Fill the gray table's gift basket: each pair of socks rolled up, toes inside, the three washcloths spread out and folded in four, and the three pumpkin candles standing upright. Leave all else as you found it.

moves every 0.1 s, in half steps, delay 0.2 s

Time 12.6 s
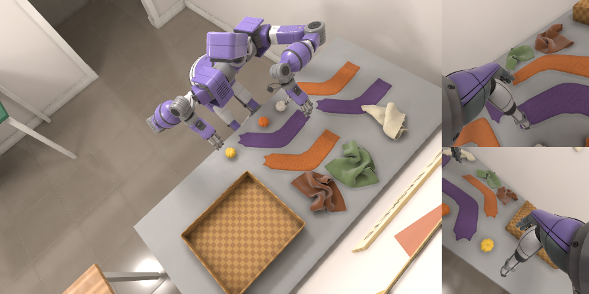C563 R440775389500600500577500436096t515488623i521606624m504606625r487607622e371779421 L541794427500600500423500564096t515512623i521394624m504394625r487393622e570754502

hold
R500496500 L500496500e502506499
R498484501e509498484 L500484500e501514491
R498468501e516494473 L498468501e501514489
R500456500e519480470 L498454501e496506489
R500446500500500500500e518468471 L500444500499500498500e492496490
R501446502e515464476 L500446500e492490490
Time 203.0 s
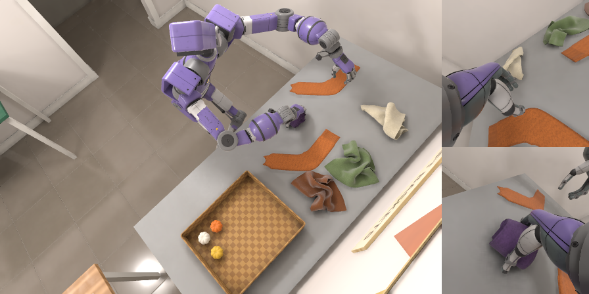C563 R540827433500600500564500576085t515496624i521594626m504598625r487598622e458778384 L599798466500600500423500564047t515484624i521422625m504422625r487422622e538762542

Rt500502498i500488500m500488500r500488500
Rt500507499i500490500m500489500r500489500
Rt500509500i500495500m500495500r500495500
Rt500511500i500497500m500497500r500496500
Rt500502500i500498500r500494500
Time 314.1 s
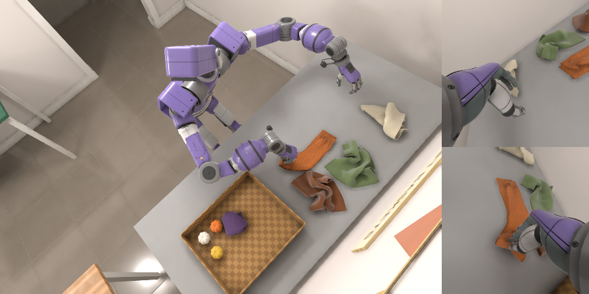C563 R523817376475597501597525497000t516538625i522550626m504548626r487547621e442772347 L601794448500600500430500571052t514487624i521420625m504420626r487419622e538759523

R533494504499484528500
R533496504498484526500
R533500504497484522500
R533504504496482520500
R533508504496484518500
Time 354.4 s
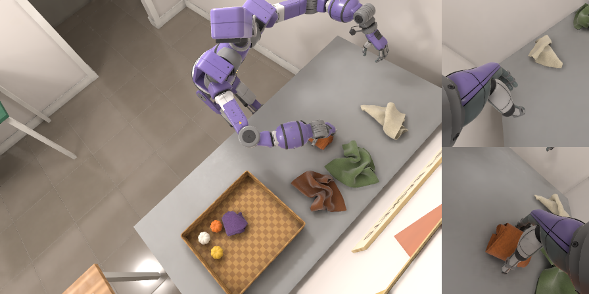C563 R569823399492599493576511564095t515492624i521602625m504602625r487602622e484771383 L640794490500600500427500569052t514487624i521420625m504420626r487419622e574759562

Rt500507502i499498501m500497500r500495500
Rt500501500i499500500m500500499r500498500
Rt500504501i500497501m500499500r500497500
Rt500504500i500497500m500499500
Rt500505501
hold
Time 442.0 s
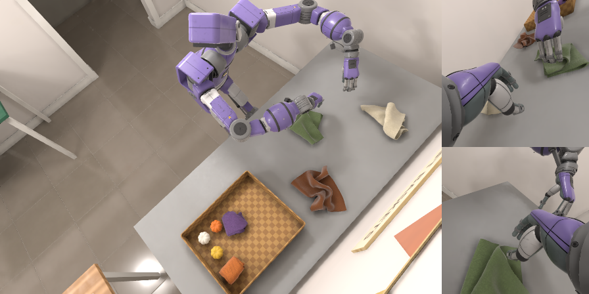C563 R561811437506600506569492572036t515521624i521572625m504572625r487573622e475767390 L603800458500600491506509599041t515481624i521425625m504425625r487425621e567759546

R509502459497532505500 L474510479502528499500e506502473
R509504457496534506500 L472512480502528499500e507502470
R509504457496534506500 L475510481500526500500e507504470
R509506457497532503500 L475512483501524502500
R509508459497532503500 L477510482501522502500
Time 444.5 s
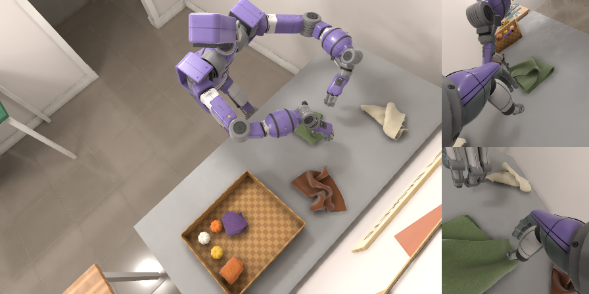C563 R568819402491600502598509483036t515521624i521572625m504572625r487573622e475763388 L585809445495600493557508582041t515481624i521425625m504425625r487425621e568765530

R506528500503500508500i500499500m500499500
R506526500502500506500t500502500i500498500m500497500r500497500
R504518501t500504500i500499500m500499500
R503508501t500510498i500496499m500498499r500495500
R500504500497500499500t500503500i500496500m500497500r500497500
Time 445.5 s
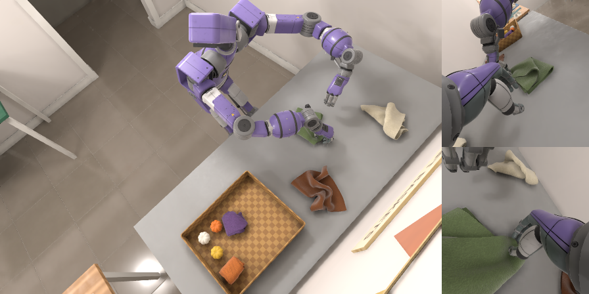C563 R569827402486599502598514483017t516534622i521565624m504566625r487565622e479767393 L585809445495600493557508582041t515481624i521425625m504425625r487425621e568765530

R500502500501500504500t500506498i500495499m500497499r500497500
Rm500497500r500497500
R500500500501500504500t500507498i500494499m500497500r500497500
R500500500499500504500m500496500
R500502500499500504500t500508497i500493498m500496499r500498500
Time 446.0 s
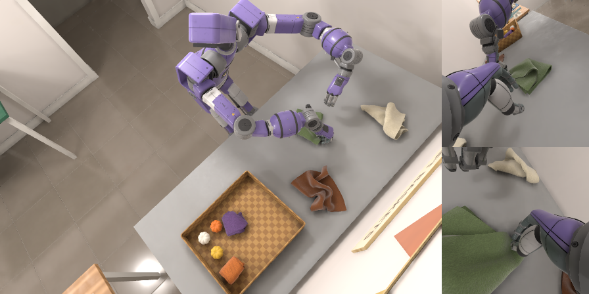C563 R569827402484599503597516483001t517544620i520560623m504560624r487561622e479767393 L585809445495600493557508582041t515481624i521425625m504425625r487425621e568765530

Rt500509497i500492498m500495499r500498500
R498502501501500502500r500498500
Rt500510496r500498500
Rt500511496i499491497m500495498r500498500
hold
hold
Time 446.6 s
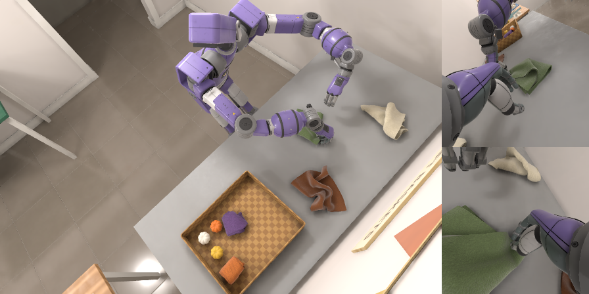C563 R569827402481598503597519483000t517544621i521559624m504559625r487556622e481766394 L585809445495600493557508582041t515481624i521425625m504425625r487425621e568765530

Rt501512495i500490497m501495498r500499500
R500502500
Rm501494498
Rr500499500
R499498503e501492497
R499492503
R499484504
R499480504
R500478506
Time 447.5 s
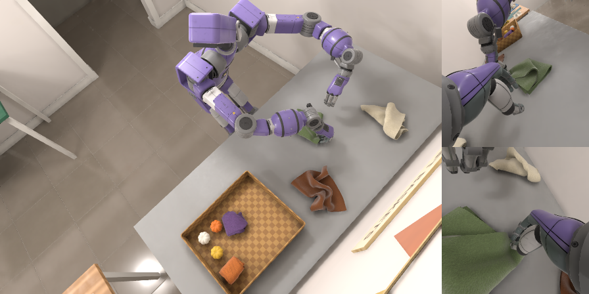C563 R569826403481598503597519483000t517543622i521558625m504558625r487554622e481765394 L585809445495600493557508582041t515481624i521425625m504425625r487425621e568765530

R500478506t500513495
R499480504
R499486503i499490497
Ri499489496m500493497r500499500
Rt500513494
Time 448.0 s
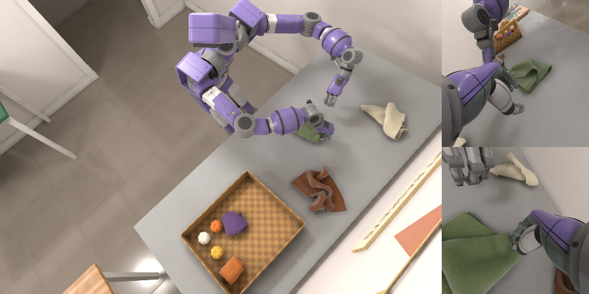C563 R568821404481598503597519483000t517544622i521559625m504558625r487554622e480763393 L585809445495600493557508582041t515481624i521425625m504425625r487425621e568765530

R500500500
Ri500489496
L501498502
R499496504 L503498503500498500500
R499492509500496500500 L506496506500496500500
R499488515501492502500 L512492511500494500500
R496484520501488502500 L520488514500490500500
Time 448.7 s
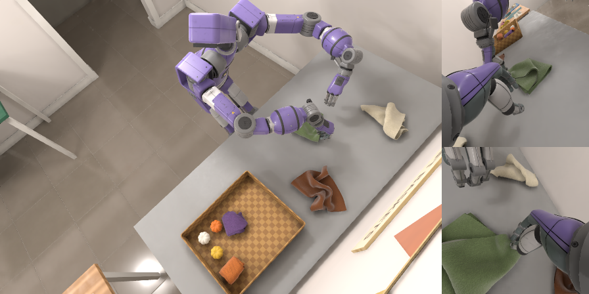C563 R568820405481598503597519484000t517544622i521558625m504558625r487553622e480762392 L586808446495600493556508582041t515481624i521425625m504425625r487425621e568764530

R497476528501486502500 L525484519500488500500
R496472531500484500500 L527482523500486500500
R496472533501482502500 L527480525500486500500
R494478534501482502500 L527482525500486500500
R494482538501482502500 L527484525500488500500
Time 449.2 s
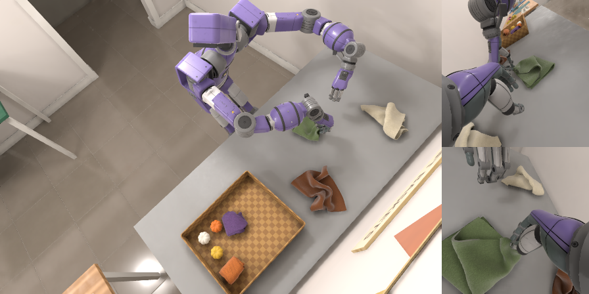C563 R567815411480598501598520495000t517544622i521558625m504557625r487553622e481760392 L591805450496600493548508587041t515481624i521425625m504425625r487425621e568763534

R492488539499482503500 L525486525500490500500
R493494541499480504500 L523486526500490500500
R491500541501480504500e508494506 L523488526500490500500e500486519
R491502541501480504500 L524490528500492500500
R490504539499480504500 L522490526500492500500
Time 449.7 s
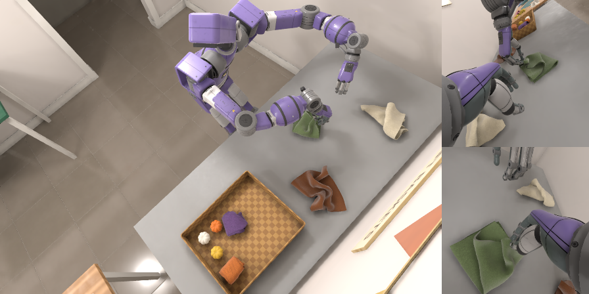C563 R566811421478597497597523512000t517544622i521558625m504557625r487553622e482759393 L598801457497600492539509592041t515481624i521425625m504425625r487425621e568761539

R490510539499480504500 L519492525500494500500
R491518537499480504500 L518494521500494500500
R494520527499482504500 L515496518500494500500
R497520522499484504500 L511498513500494500500
R498518518499488503500 L510500509
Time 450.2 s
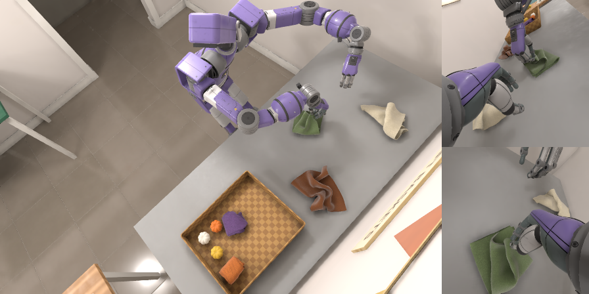C563 R563814430475597492592526529000t518544622i521558625m504557625r487553622e485759395 L603798463497600492533509594041t515481624i521425625m504425625r487425621e568759543

R498512511501492502500 L506500506
R497506505500496500500
hold
R500500500
hold
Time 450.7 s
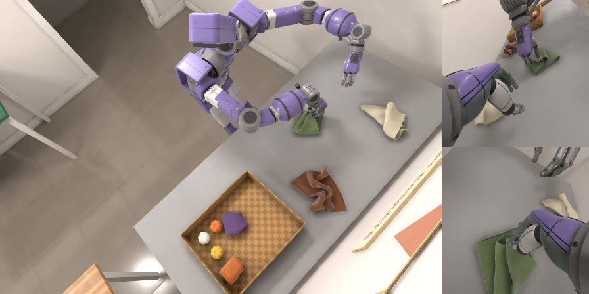C563 R562817433474596490589528536000t518544622i521558625m504556624r487553622e486761398 L605798465497600492531509595041t515481624i521425625m504425625r487425621e567758544

hold
R501492497 L499498498500496500500t500502500i500498500m500498500r500498500
R501482496501502497500 L499498498500494500500t500503500i500497500m500497500r500497500
R499466492501504496500 L497496499500490500500i500498500
R498456488503506495500 L497494497500488500500
R499444484502506493500 L497490497500484500500
R498434482504508492500e484464478 L496490495500482500500
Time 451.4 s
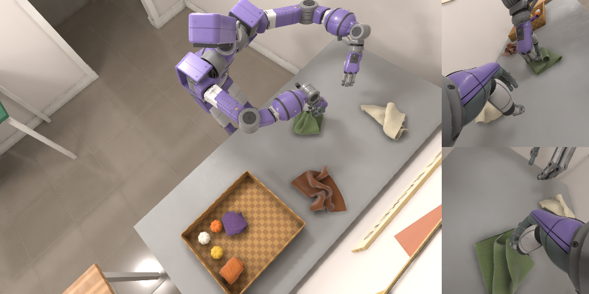C563 R563813433476597491590526535000t518544622i521558625m504555624r487553622e485760396 L605798465498600492527509596046t514483624i521423625m504422626r487422621e567758545

R498432482504508492500e485462480 L496488495500480500500
R500430481502508493500 L496488495500478500500
R500434481502506493500 L496490495498478501500
R500434481502508493500 L496490495499478503500
R499438479502508493500 L494490494498478507500
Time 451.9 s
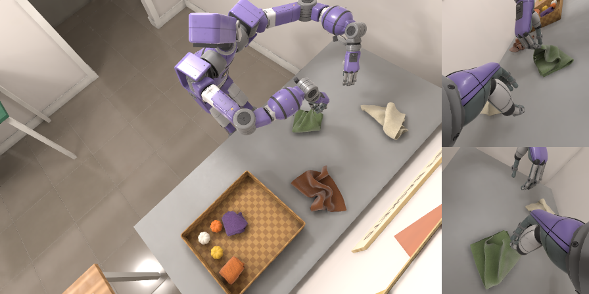C563 R562797428482598494594519529000t517544622i521558625m504555624r487553622e482752391 L604795463499600492511508599046t514484624i521423625m504422626r487422621e566757549

R501442477502506493500 L493490492495478510500
R502446474503506495500 L492494490492476513500
R501452472501508497500 L492494490491474518500
R503452472499508498500 L492492488491474518500
R501454472499506496500 L492492488491474518500
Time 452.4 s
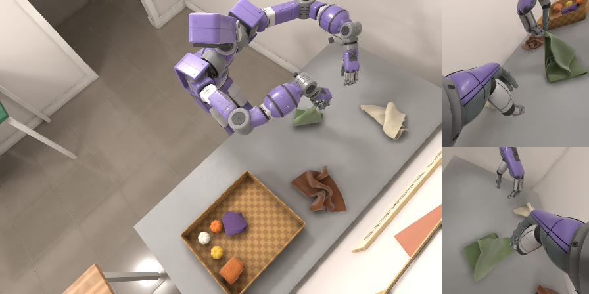C563 R563781422488599497596513524000t517544622i521558625m504555624r487553622e479746389 L602793461494599488489512599046t514484624i521423625m504422626r487422621e565756553

R501452472501506496500 L490492489489474518500e496490514
R503454472501506496500e492472496 L490494489490474520500e494492515
R503454472501506497500 L490494489490474520500
R502450470501508496500 L490494489490472520500
R501454470499508496500 L490494489491472518500
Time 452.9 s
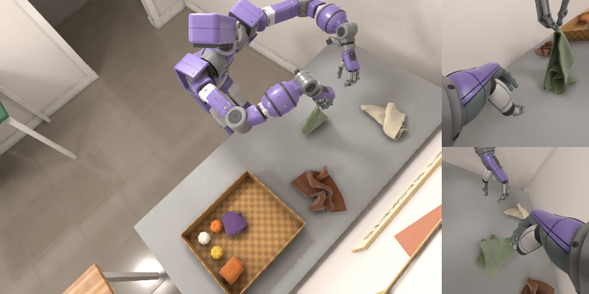C563 R563769415491600498598510518000t517544622i521558625m504555624r487553622e477740388 L599791458482596477464516592047t514484624i521423625m504422626r487422621e564755556

R501452472499506496500 L490494489491474518500
R502454474501506497500 L490494489489474518500
R503452472501508497500 L490494489490474520500
R503454472501508496500 L488494489490474520500
R503454472499506496500 L488492489489474518500
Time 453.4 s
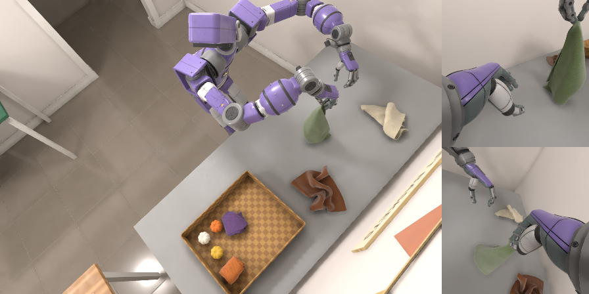C563 R564757408494600499599506512000t517544622i521558625m504555624r487553622e476734388 L596789454473589463440515579047t514484624i521423625m504422626r487422621e563755558

R501454470499506496500 L488492489489472518500
R501452472499506496500 L490494489491472518500
R503452472501508496500 L490496489492474520500
R503452472501508496500 L488494489490474520500
R502458474 L489494491491476518500
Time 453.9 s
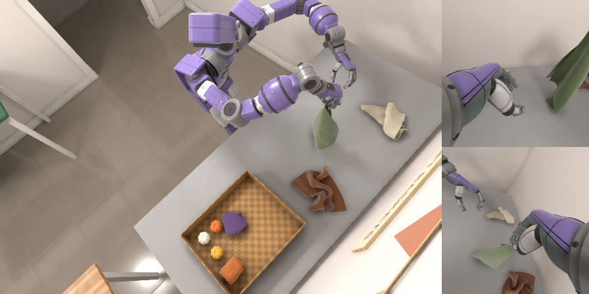C563 R565745400497600499600503506000t517544622i521558625m504555624r487553622e476728389 L593787451470580448421509561047t514484624i521423625m504422626r487422621e561755561

R502464480499504498500 L490496491492480513500
R501474485499504498500 L493496492495484510500
R501484489 L496498495496490508500
hold
hold
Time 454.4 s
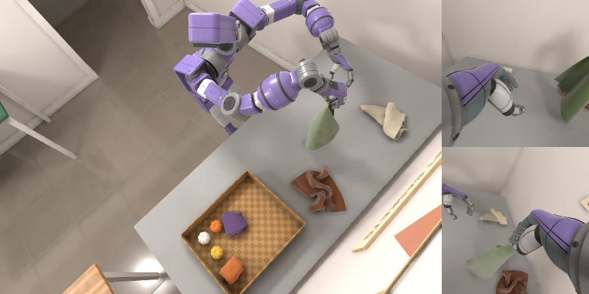C563 R565734394499600500600501501000t517544622i521558625m504555624r487553622e477722392 L591785448470572437410501544047t514484624i521423625m504422626r487422621e561755561

hold
R500500500
hold
hold
hold
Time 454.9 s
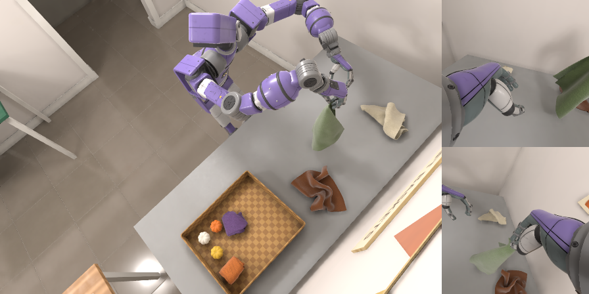C563 R565734394500600500600500500000t517544622i521558625m504555624r487553622e477722392 L591785448470571436409500542047t514484624i521423625m504422626r487422621e561755561

hold
hold
hold
hold
hold
